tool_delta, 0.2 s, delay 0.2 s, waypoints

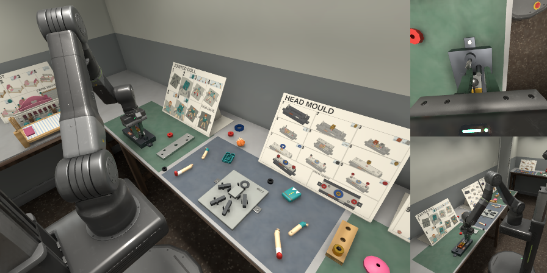R -400 630 896, -1 100 -1, -73 -1 -68, 23. Base. Camera 687, -7 60 79, 99 11 0

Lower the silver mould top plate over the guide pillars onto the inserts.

R500500489501501500540 B500500500
